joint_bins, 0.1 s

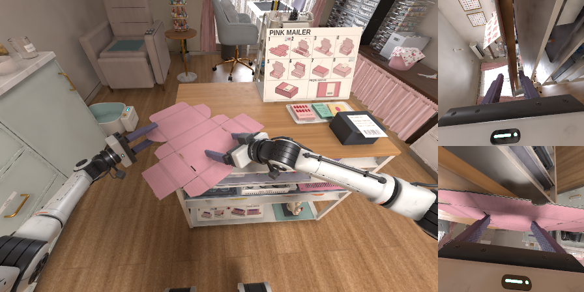R joints 46 39 -69 106 27 -40 36, 570 -38 720, 66 52 -55, -62 79 0, 116. L joints 32 25 -20 42 136 -55 -22, 675 222 702, 69 -72 1, 0 -1 -100, 45. Torso joints 215. Base. Head -3 48. Camera 148 -4 1182, 67 -4 -74, -5 -100 0

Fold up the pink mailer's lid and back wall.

128 128 128 128 128 128 128 231 131 125 128 123 127 128 127 90 128 128 128 128 128 128
